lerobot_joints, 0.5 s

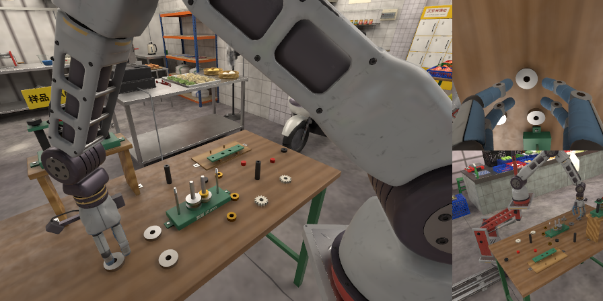R joints 12 46 103 -1 32 36, 799 -122 55, -2 -1 -100, 67 -74 -1, 47, tips 19 -32 147, 18 31 147, -18 30 147, -18 -31 147. Torso joints 460. Base. Camera 501 223 516, 5 -87 -49, -100 -5 -2
{"j1.pos": 12.5, "j2.pos": 45.5, "j3.pos": 103.4, "j4.pos": -1.0, "j5.pos": 31.8, "j6.pos": 36.2, "grip.pos": 37, "thumb_x.pos": 18.6, "thumb_y.pos": -31.5, "thumb_z.pos": 146.9, "index_x.pos": 18.4, "index_y.pos": 31.3, "index_z.pos": 146.6, "middle_x.pos": -18.4, "middle_y.pos": 30.4, "middle_z.pos": 146.8, "ring_x.pos": -18.4, "ring_y.pos": -31.0, "ring_z.pos": 147.1, "t1.pos": 459.8, "forward.pos": 0.0, "left.pos": 0.0, "turn_left.pos": 0.0}

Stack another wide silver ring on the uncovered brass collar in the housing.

{"j1.pos": 11.4, "j2.pos": 47.7, "j3.pos": 102.1, "j4.pos": -0.7, "j5.pos": 30.7, "j6.pos": 36.9, "grip.pos": 37, "thumb_x.pos": 18.6, "thumb_y.pos": -32.0, "thumb_z.pos": 146.8, "index_x.pos": 18.4, "index_y.pos": 31.2, "index_z.pos": 146.6, "middle_x.pos": -18.4, "middle_y.pos": 30.6, "middle_z.pos": 146.9, "ring_x.pos": -18.4, "ring_y.pos": -30.9, "ring_z.pos": 147.1, "t1.pos": 459.9, "forward.pos": 0.0, "left.pos": 0.0, "turn_left.pos": 0.0}
